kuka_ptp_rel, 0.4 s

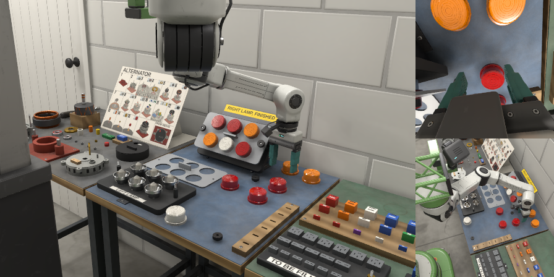R joints -45 73 104 71 -78 -72 -24, 859 49 72, -1 0 -100, -9 -100 0, 70. Torso joints 518. Base. Camera -261 -526 613, 73 59 -35, 63 -78 2

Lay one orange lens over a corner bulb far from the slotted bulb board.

PTP_REL {A1 15.68, A2 -1.53, A3 -5.05, A4 -22.80, A5 -3.74, A6 0.45, A7 9.33}
